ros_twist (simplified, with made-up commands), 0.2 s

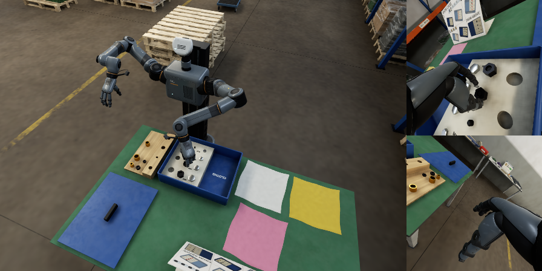R 429 -331 1060, 0 0 -100, 100 0 0, 96, tips 17 -13 122, 29 106 123, 6 107 125, -18 107 121. L 593 254 927, 0 0 -100, -62 -79 0, 21, tips 17 -21 124, 26 -73 125, 6 -44 75, -13 -40 67. Base. Camera 1229 587 1985, -61 -23 -76, -38 92 3

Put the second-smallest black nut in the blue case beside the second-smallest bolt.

right_twist: {linear: {x: 0.000, y: 0.000, z: 0.000}, angular: {x: 0.00, y: 0.00, z: 0.00}}
right_gripper: {position: 0.096}
right_thumb: {thumb_x: 0.000, thumb_y: 0.000, thumb_z: 0.000}
right_index: {index_x: 0.000, index_y: 0.000, index_z: 0.000}
right_middle: {middle_x: 0.000, middle_y: 0.000, middle_z: 0.000}
right_ring: {ring_x: 0.000, ring_y: 0.000, ring_z: 0.000}
left_twist: {linear: {x: 0.009, y: -0.021, z: 0.092}, angular: {x: 0.00, y: 0.00, z: 0.00}}
left_gripper: {position: 0.022}
left_thumb: {thumb_x: 0.000, thumb_y: 0.000, thumb_z: 0.000}
left_index: {index_x: 0.000, index_y: 0.000, index_z: 0.000}
left_middle: {middle_x: 0.000, middle_y: 0.000, middle_z: 0.000}
left_ring: {ring_x: 0.000, ring_y: 0.000, ring_z: 0.000}
cmd_vel: {linear: {x: 0.000, y: 0.000}, angular: {z: 0.00}}
